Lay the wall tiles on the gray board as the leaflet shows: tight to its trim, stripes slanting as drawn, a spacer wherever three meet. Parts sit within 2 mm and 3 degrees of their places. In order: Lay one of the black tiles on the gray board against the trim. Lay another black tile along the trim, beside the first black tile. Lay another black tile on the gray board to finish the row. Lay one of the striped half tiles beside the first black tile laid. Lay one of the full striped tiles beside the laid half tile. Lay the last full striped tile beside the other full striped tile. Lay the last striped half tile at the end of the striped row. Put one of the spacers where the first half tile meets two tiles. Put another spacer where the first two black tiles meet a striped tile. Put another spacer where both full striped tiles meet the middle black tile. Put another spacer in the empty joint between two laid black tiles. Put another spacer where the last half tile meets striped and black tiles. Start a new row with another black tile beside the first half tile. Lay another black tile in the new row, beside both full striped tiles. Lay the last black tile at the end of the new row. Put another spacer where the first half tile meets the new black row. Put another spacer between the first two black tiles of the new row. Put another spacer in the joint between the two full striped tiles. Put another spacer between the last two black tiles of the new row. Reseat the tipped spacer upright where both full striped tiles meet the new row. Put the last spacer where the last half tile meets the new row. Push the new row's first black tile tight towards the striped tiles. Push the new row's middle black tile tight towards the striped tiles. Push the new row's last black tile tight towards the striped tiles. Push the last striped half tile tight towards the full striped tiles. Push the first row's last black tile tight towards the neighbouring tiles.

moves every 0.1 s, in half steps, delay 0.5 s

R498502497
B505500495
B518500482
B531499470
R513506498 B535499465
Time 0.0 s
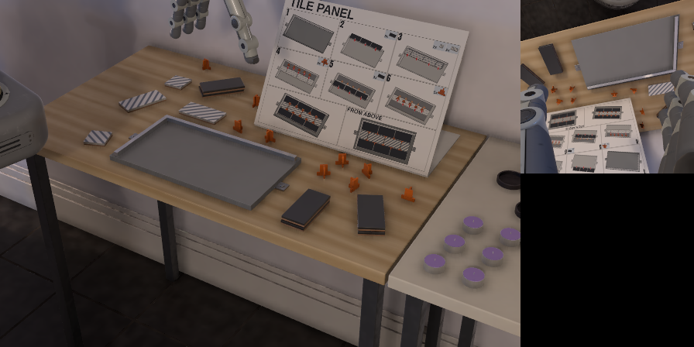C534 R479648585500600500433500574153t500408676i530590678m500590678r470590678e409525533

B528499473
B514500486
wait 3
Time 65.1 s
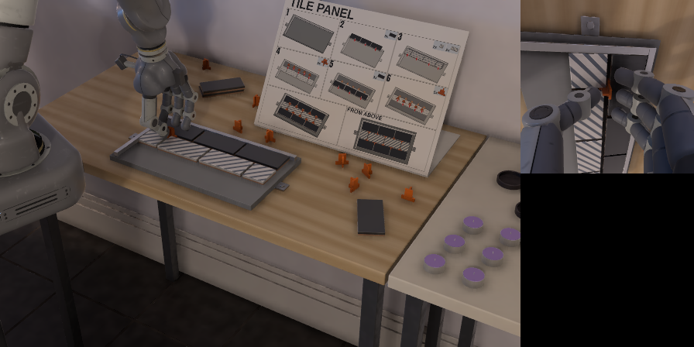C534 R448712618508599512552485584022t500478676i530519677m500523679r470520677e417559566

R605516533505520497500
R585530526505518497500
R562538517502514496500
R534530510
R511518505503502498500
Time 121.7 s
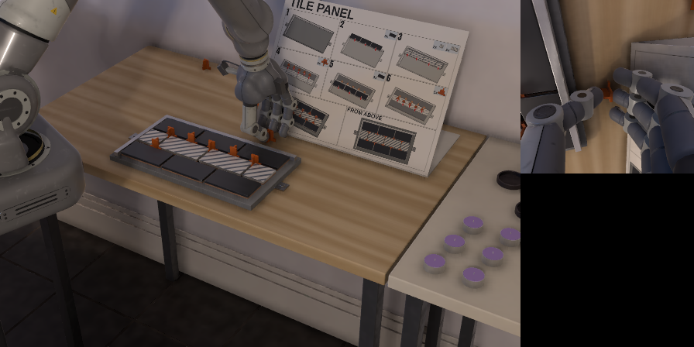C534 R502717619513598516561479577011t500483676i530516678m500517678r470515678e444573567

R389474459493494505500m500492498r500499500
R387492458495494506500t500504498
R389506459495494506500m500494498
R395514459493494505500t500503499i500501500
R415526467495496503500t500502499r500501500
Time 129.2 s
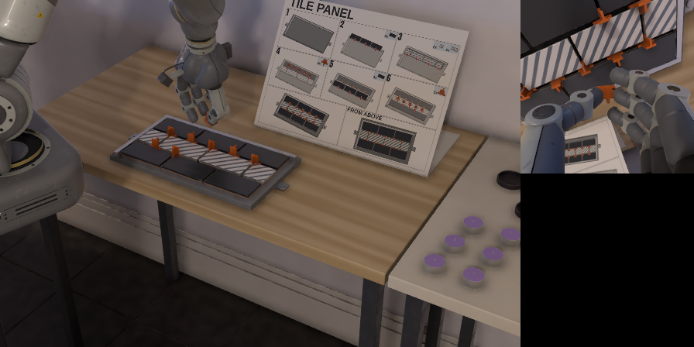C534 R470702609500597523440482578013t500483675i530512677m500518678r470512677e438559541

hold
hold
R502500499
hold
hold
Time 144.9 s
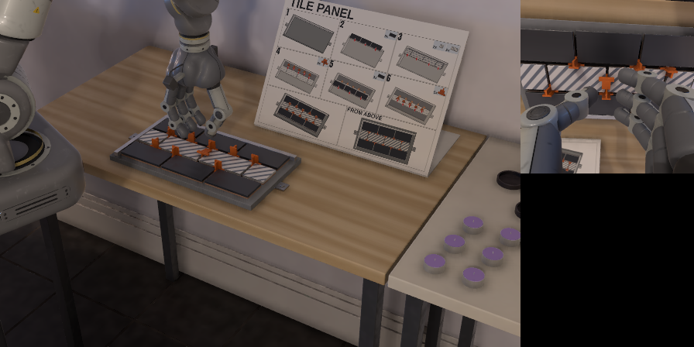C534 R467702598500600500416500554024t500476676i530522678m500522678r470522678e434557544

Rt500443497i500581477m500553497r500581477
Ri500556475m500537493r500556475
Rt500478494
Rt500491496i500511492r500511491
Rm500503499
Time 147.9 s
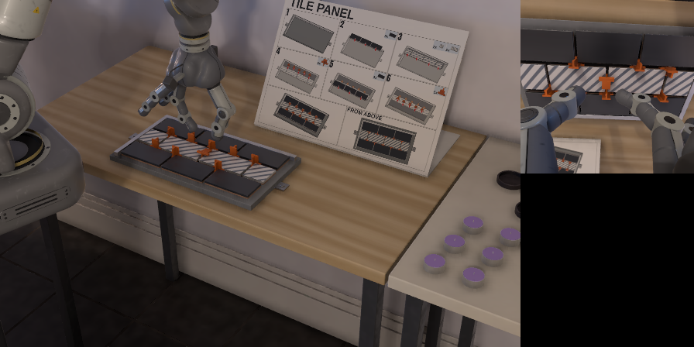C534 R467702598500600500416500554038t500460676i530624657m500521678r470621661e434557544

Rt500502499i500501500m500499499r500503497
Rt500506499i500498501m500497499r500501499
Rt500508498i500496503m500495498r500495504
Rt500508498i500492506m500492497r500492506
R500502500t500500501i500506495m500506502r500502498
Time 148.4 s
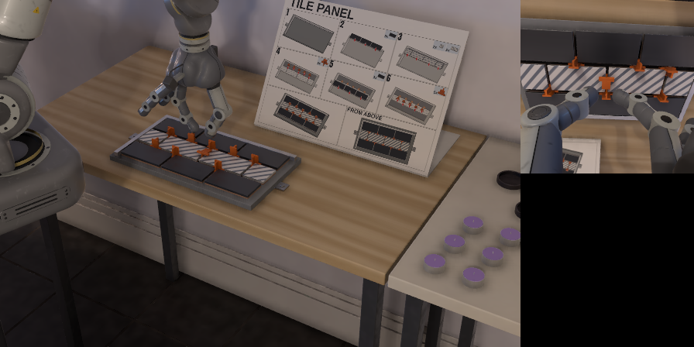C534 R467702598500600500416500554018t500475676i530624657m500516678r470622659e434557544

Ri500507495r500506495
R500502500m500508503
R500504500i500505495
hold
R499504498
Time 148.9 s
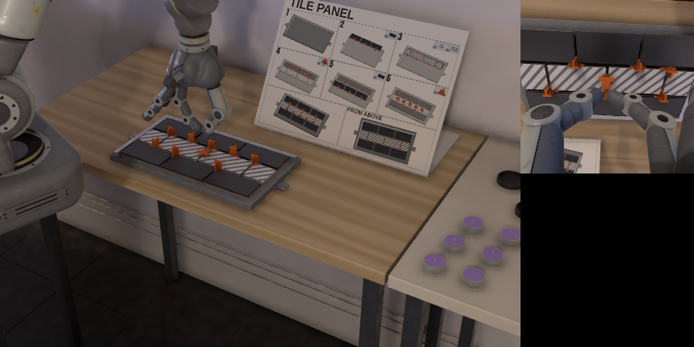C534 R467702598500600500416500554002t500483674i530613666m500508675r470617663e434557544

hold
R500504500
R500504500
R500504500
hold
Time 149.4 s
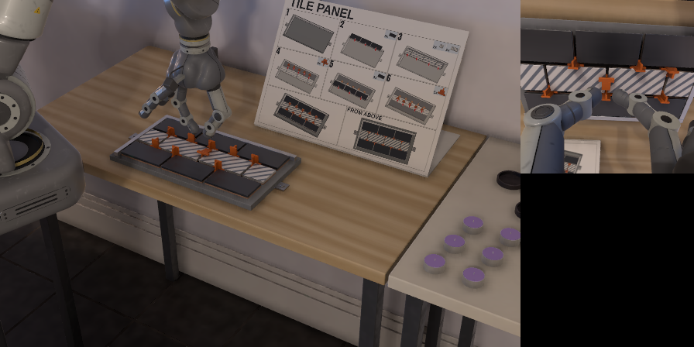C534 R467703598500600500416500554014t500481676i530624657m500517678r470624657e434558544

R500504500
R500504500
R500504500
R497504500
R497504500
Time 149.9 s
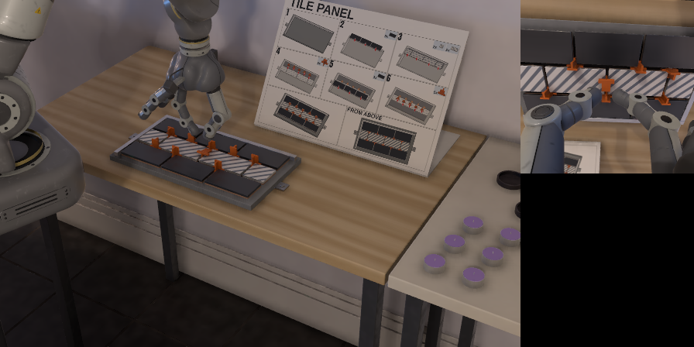C534 R467704598500600500416500554014t500480676i530624657m500517678r470624657e435558544

R500504500
R500504500
R500504500
R500504500
R500504500
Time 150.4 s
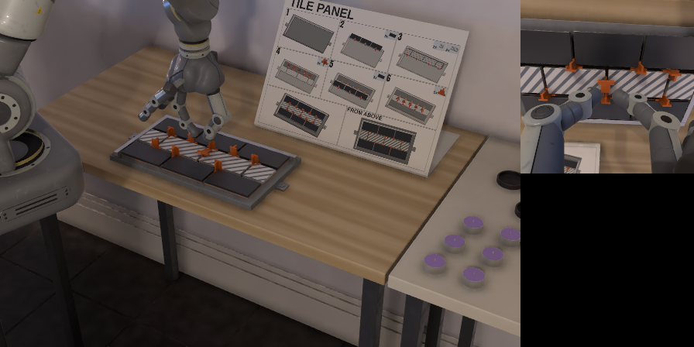C534 R467705598500600500416500554014t500480676i530624657m500517678r470624657e435558545

R500504500
R499504498
hold
R500502500
R500504500
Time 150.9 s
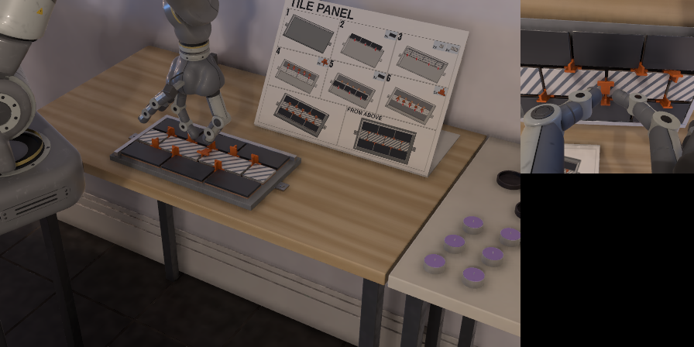C534 R467706598500600500416500554014t500480676i530624657m500517678r470624657e436559546

R500504500
R500504500
R500504500
R500504500
R500504500
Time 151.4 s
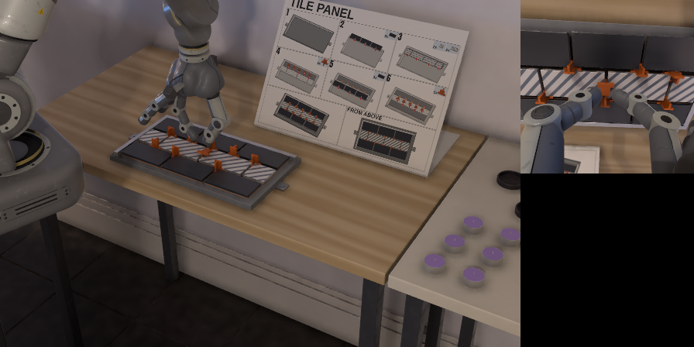C534 R467707598500600500416500554014t500480676i530624657m500517678r470624657e437559546

R500504500
R500504500
R499504498
hold
R500502500
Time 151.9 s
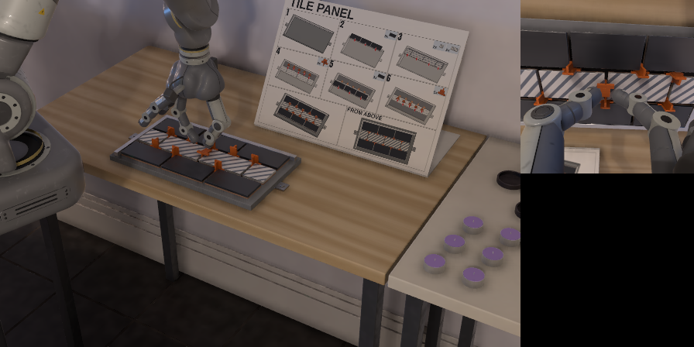C534 R467708598500600500416500554014t500480676i530624657m500517678r470624657e437560547

R500502500
R500502500
R500502500
hold
hold
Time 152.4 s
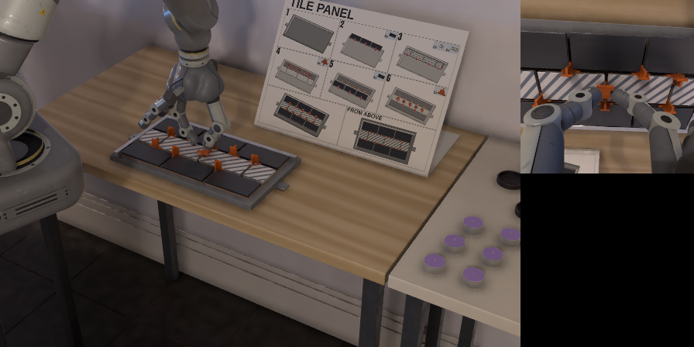C534 R467709598500600500416500554014t500480676i530624657m500517678r470624657e438560547

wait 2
R500504500
R500508500
R500512500
R498516501
R498514501
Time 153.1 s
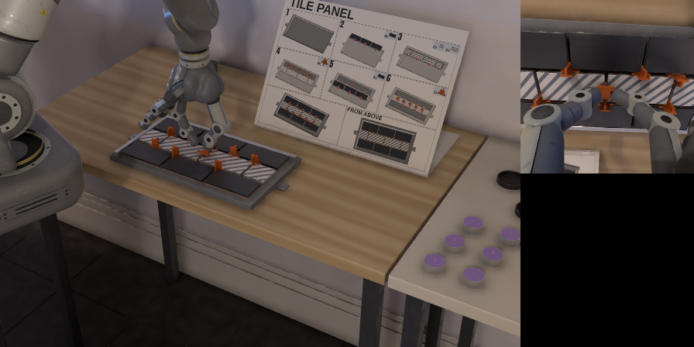C534 R467710598500600500416500554014t500480676i530624657m500517678r470624657e438561547

R500510500
hold
hold
R500500500
hold
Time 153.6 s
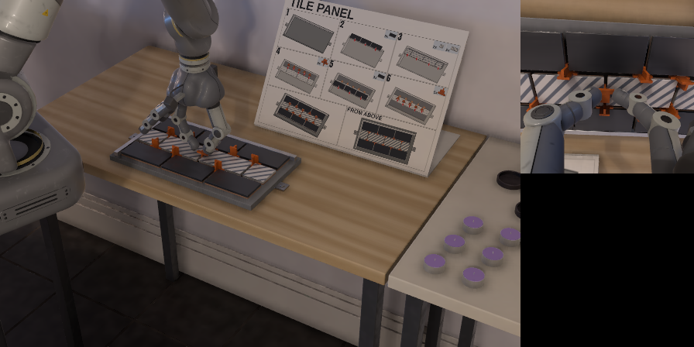C534 R466713598500600500416500554014t500480676i530624657m500517678r470624657e440562549

Rt500504500m500496500
R500502500m500495500
R500504500t500505500m500499500
R500502500t500502500m500501500
Rt500502499i500499501m500494498r500499501
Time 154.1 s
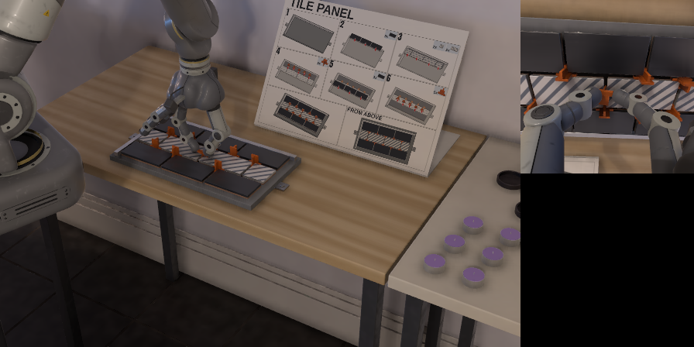C534 R466714598500600500416500554014t500480676i530624657m500517678r470624657e440562550

Rt500504498i500495504m500489496r500493506
Rt500505498i500493506m500489496
Ri500492506r500492506
Ri500492506r500492506
Ri500492506m500492497r500492506
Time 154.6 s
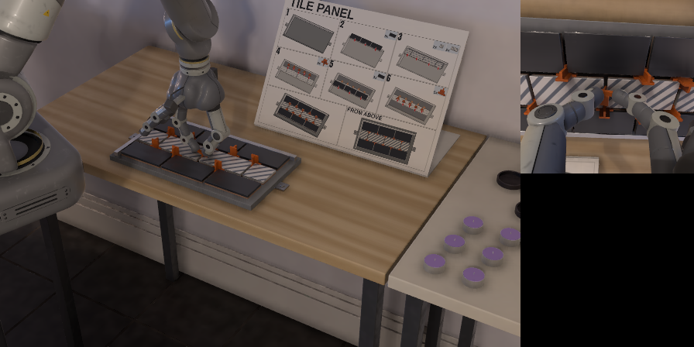C534 R466714598500600500416500554011t500483676i530624657m500517678r470624657e441563550

R500500500i500492505r500492505
R500498500i500492505r500492505
R502496499t500506497i500492505r500492505
R502490499t500506498i500492504m500491497r500492505
R500484500i500493504m500494498r500492505
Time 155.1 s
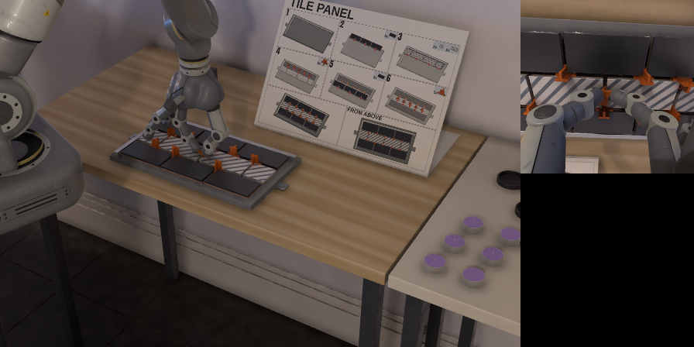C534 R466714598500600500416500554009t500483676i530614665m500514678r470614666e440563550

R500480500i500493504r500492504
R499480498
R500480500t500505498i500496502m500493497r500495502
R500482500i500497501r500495502
R500486500
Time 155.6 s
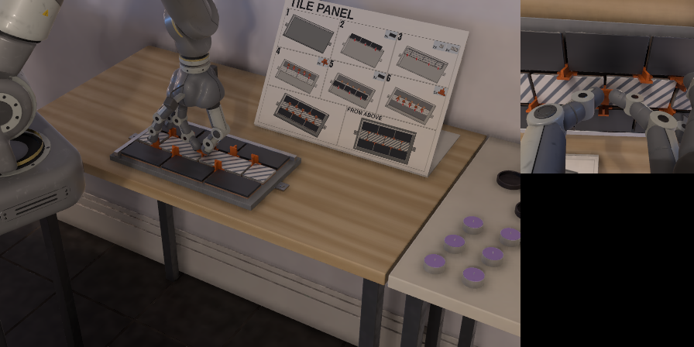C534 R466712598500600500416500554006t500484676i530602672m500512677r470606671e440562549

R500492500
R500496500
hold
hold
R498490501500502500500
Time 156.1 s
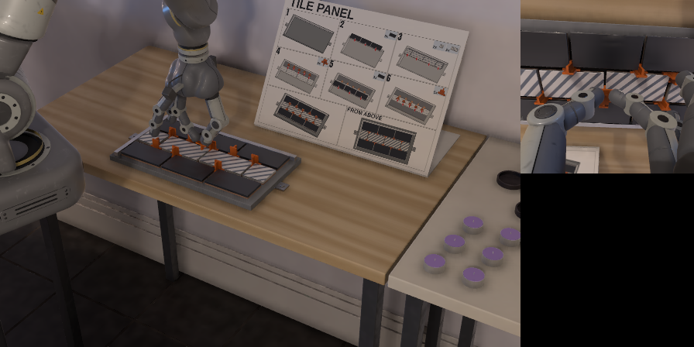C534 R466707598500600500416500554006t500484676i530595676m500512677r470596675e437559546

R493480505500504500500
R477474516498516501500
R459476532497530502500
R437486550497542502500
R418496564495552503500
R411498571496556505500
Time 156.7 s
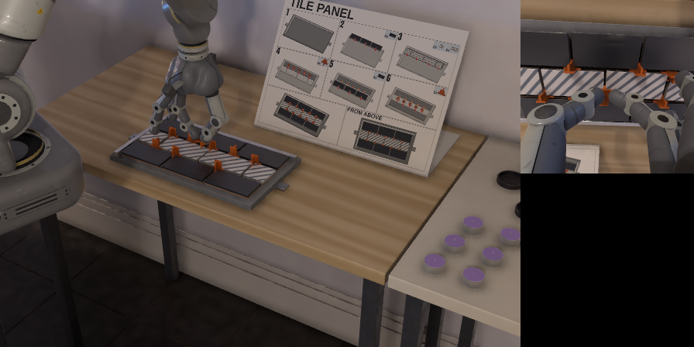C534 R466705598500600500416500554006t500484676i530595676m500512677r470595676e435558545

R409500572496558505500
R408506571497558507500
R406514572499558506500
R408530571499558506500
R413542564500556507500
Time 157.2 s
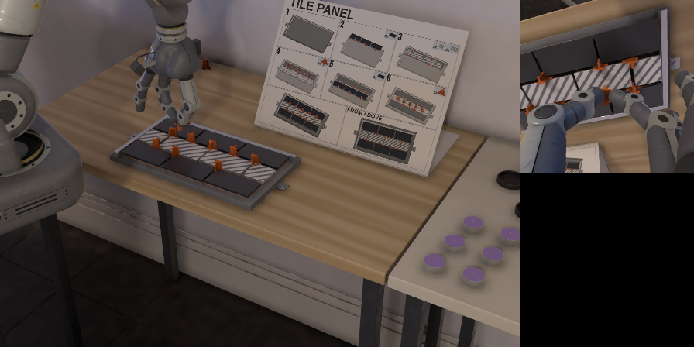C534 R452701608498600498438501578006t500484676i530595676m500512677r470595676e428557551

R431548552502546506500
R451546538502536503500
R472534520502520503500
R493518507501508502500
R501510502
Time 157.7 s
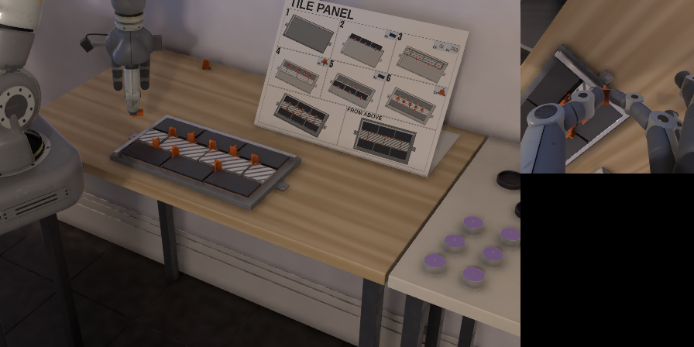C534 R426704628492600497489502599006t500484676i530595676m500512677r470595676e421561566

R499510498
R499510498
R502508499
hold
hold
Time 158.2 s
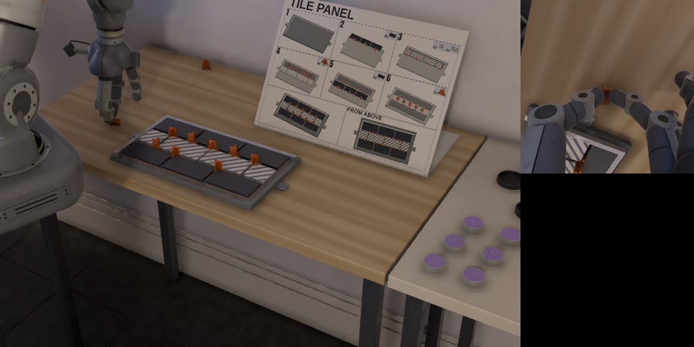C534 R414714637489599500518502598006t500484676i530595676m500512677r470595676e419567577

R500502500
Rt500502499i500508497m500497499r500507497
Rt500496499i500520489m500505500r500517491
Rt500492500i500526483m500510501r500522487
Rt500491500i500521485m500511501
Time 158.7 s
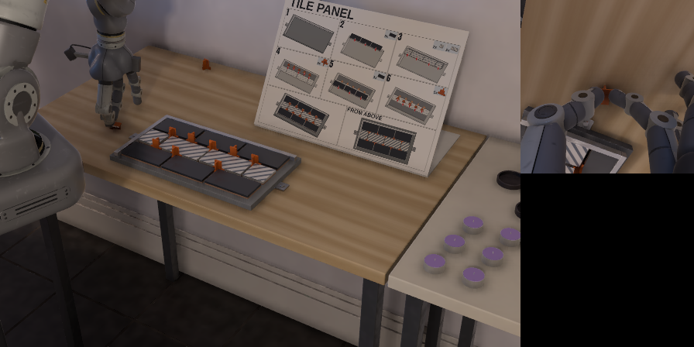C534 R414716637488599500518502598006t500484676i530595676m500512677r470595676e420568578

Rt500494501m500507501r500515489
Ri500505496
hold
hold
hold
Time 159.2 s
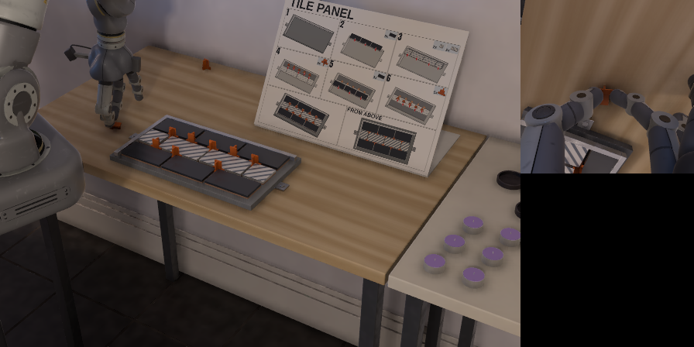C534 R414717637488599500518502598012t500481675i530612667m500516677r470610668e420568578

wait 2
R500498500
R500492500
R500486500
R500478500
R500472500
R500474500
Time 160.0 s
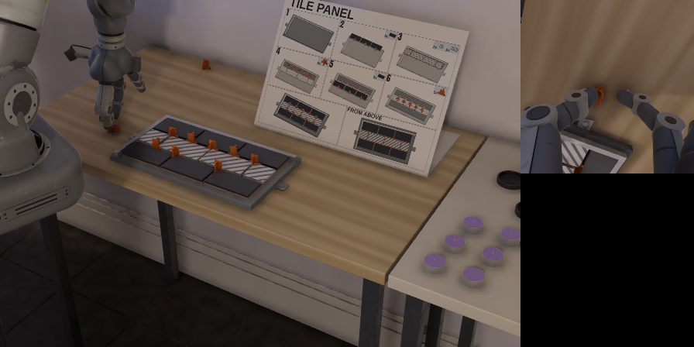C534 R414717637489599500518502598025t500475676i530625657m500523678r470624657e420568578

R500482500
R500492500500500500500
hold
hold
R502500499502500506500
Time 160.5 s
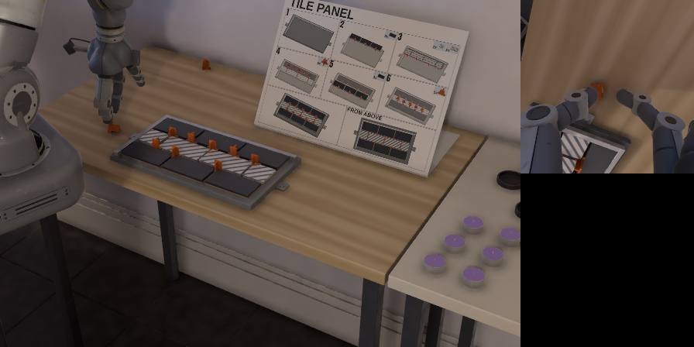C534 R414712637489599500518502598025t500475676i530625657m500523678r470624657e419566575

R504500495504498512500
R509502491507498527500e558512481
R509502489510496542500e580522478
R513504488512496551500e594534480
R513504488513496557500e597548485
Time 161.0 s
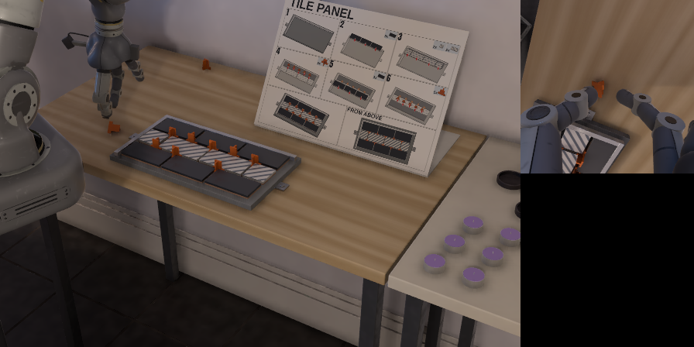C534 R414710637489599500518502598025t500475676i530625657m500523678r470625657e418564574

R510510490514496554500e598562489
R510522493511498546500e599574494
R507526493507498534500e578568496
R502522496503500518500
R499514498502500506500
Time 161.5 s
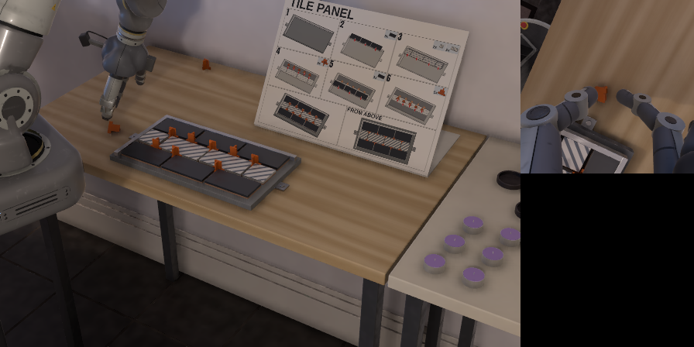C534 R415710635461592506515500599025t500475676i530625657m500523678r470625657e435569570

hold
hold
hold
hold
R500506500
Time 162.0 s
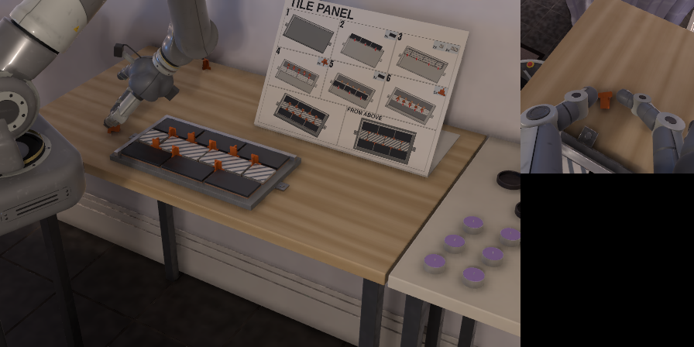C534 R416714633431571510512497599025t500475676i530625657m500523678r470625657e455584569

R502510499
R502516499
R500520500
R500518500
R500512500
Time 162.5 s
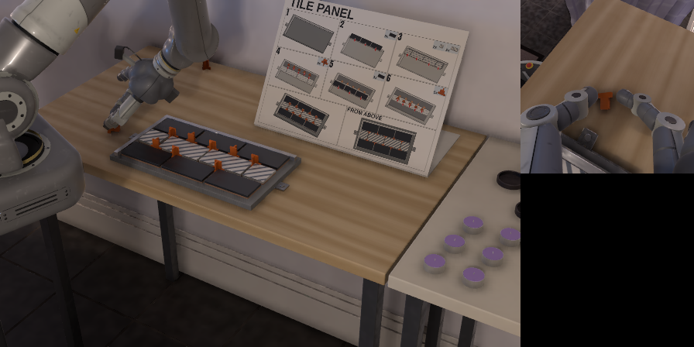C534 R416715633430571511512497599025t500475676i530625657m500523678r470625657e456585569

hold
R500502500
R500502500
hold
Rt500505500m500496500
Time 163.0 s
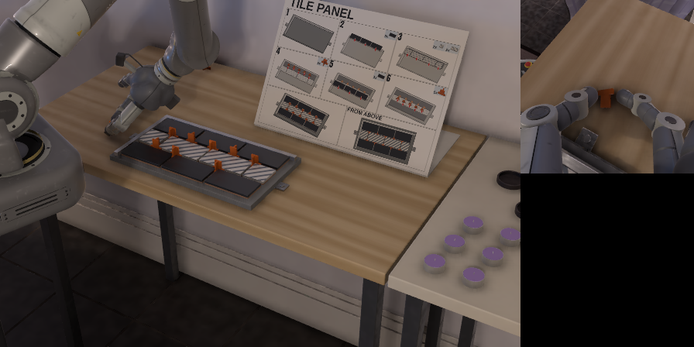C534 R416719633430571511512497599025t500475676i530625657m500523678r470625657e458589570

Rm500495500
R500504500t500506500m500495500
Rt500506500m500495500
Rt500506500m500495500
Rt500506500m500495500
Rt500506499m500495500
Rt500507499m500495500
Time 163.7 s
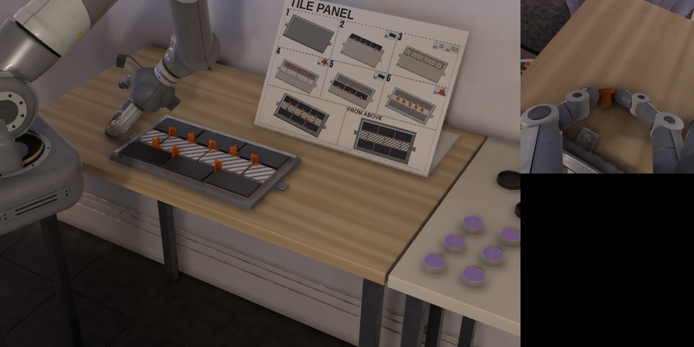C534 R416720633430571511512497599020t500477676i530625657m500520678r470625657e458589571

Rt500507499m500495500
Rt500503499m500496498r500499501
Rt500505498i500496503m500492496r500494505
Ri500492507r500493506
Rt500507497m500492497r500492506
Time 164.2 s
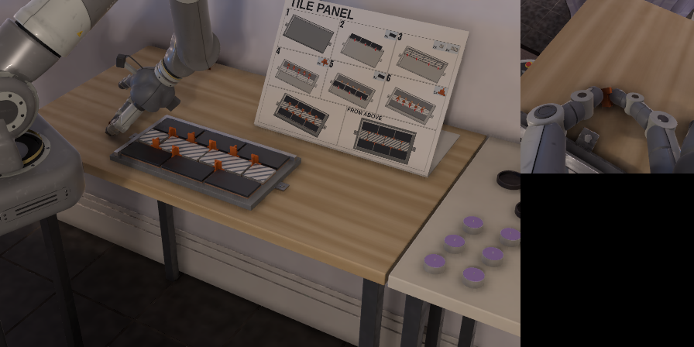C534 R416720632430571510512497599008t500483677i530625657m500513678r470625657e458589571

R501502502i500492506r500492506
Ri500493505r500492506
Ri500495504r500492506
Rt500506498i500493505r500492506
hold
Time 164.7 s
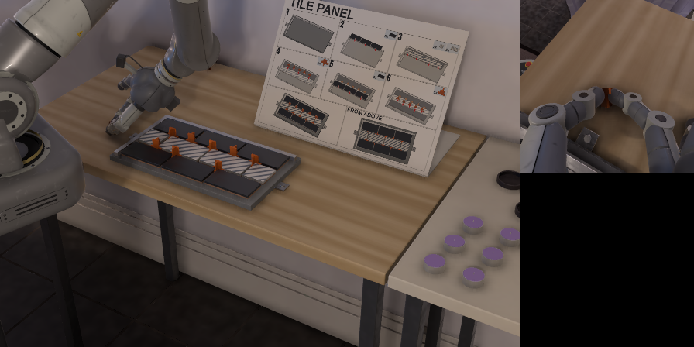C534 R416720632430571510512497599004t500484676i530621660m500511678r470621660e458589571

Ri500499501r500492505
R499498498i500500499r500492505
R499492498
R498490497i500499500r500492505
R497488500i500494503r500492505
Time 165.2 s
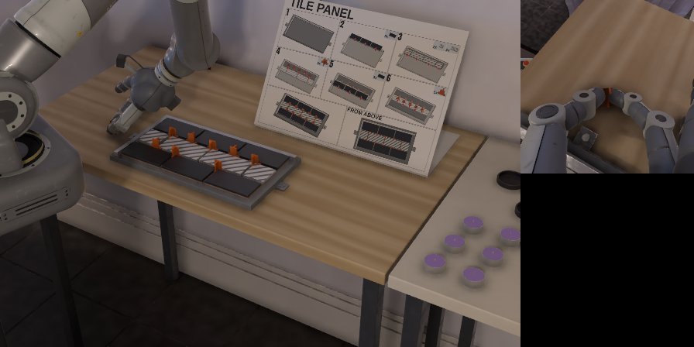C534 R417720633431571512512496599003t500485676i530611668m500511678r470616664e458589570

R498484501497500500500t500504499m500494498r500494504
R498478501498500494500i500499501m500495498r500499500
R494470499498500480500i500504498r500503498
R490468500493500463500i500505497r500505497
R483478500492500451500i500504497r500505497e399422503
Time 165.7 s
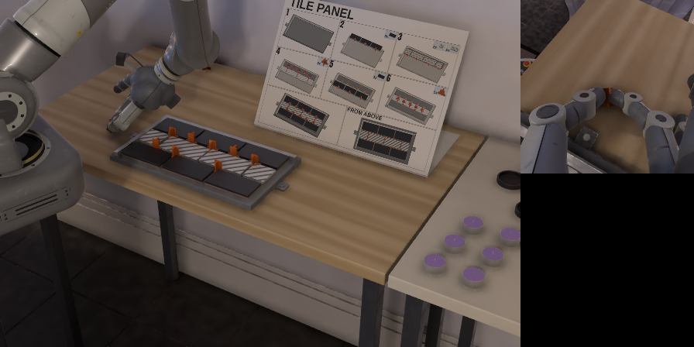C534 R417718633431571511512496599003t500485676i530608670m500511678r470608669e457588570

R480492502492498444500m500494497e400434505
R481496501492498444500t500505498i500499500m500492497r500500501e399448510
R482496503494500450500i500497502r500497502e403462512
R485498503496500456500i500495503m500491497r500495503e408472516
R487498502495498459500i500495503r500498501e411480519
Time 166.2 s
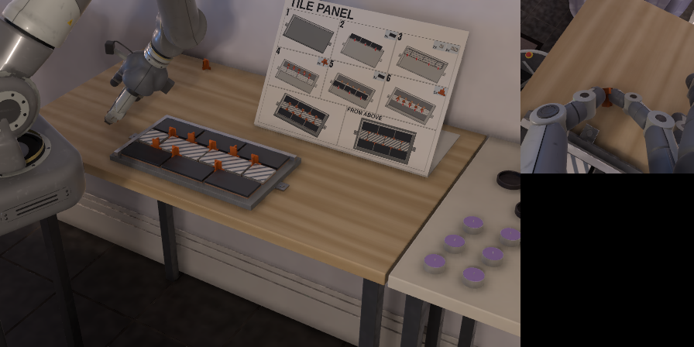C534 R416712633442581509512497599003t500485676i530607670m500511678r470606670e446576569

R486498500495498459500i500495503m500492497r500497502e412488521
R486500500495500459500r500496502e415496522
R486500500494500457500e419504524
R487502502496498456500e425510526
R485502503495498452500e430518536
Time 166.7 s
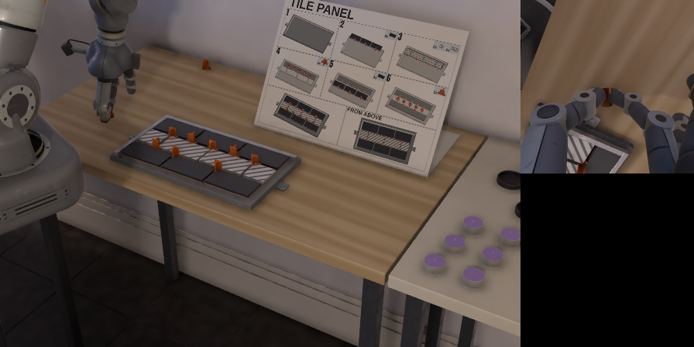C534 R412711633486599504511497599003t500485676i530606670m500511678r470606671e420563571

R481504501493500446500e428534551
R480508502494500440500e429550563
R481518504495498442500t500505498i500499500r500499500e422566570
R485530503496498449500
R491530501497498465500
